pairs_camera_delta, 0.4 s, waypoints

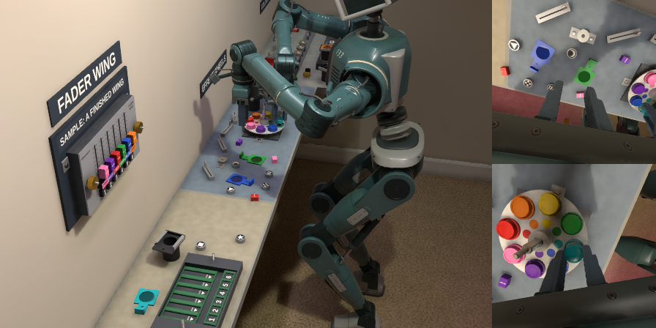R 112 -156 2089, -4 75 65, 96 -15 24, 24. L -7 -134 1853, 0 85 53, 18 -52 84, 32. Base. Camera 1885, 0 -85 -53

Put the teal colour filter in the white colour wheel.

R: position x=+1 y=+15 z=+9 rotation rx=+0.6 ry=-1.1 rz=+1.8 grip=-10 | L: position x=+0 y=+0 z=+0 grip=-1 | base forward=+0 left=+0 turn_left=+0.0
